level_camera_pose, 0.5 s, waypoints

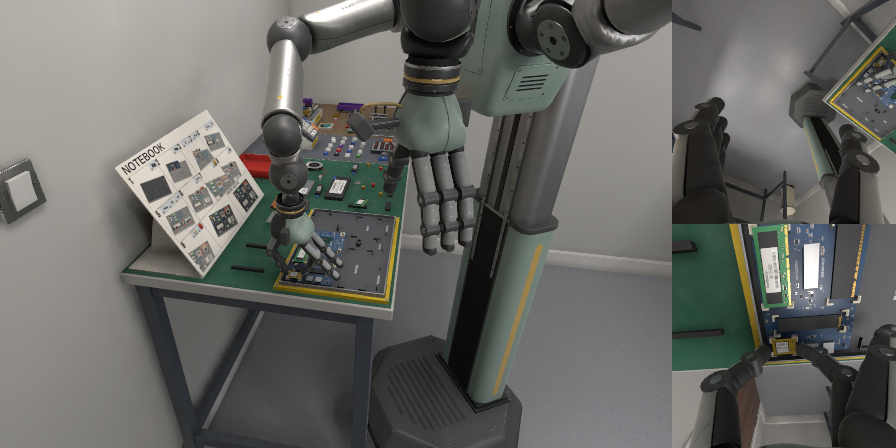R -91 580 761, 0 100 2, 98 0 -20, 28, tips 0 -24 145, 23 100 132, 0 21 146, -23 102 130. L 102 261 469, 0 100 0, -34 0 94, 126, tips 0 76 145, 23 -74 147, 0 -74 147, -23 -74 147. Base. Camera 620, 0 52 85, 100 0 0
R477645440500600502598500480028t500500500i500500500m500500500r500500500 L526565367500600500466500594126t500500500i500500500m500500500r500500500 B500500500

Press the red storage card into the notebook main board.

R476637450500600502598500479043t500491500i500502497m500510500r500501499 L526565367500600500467500594126 B500501500
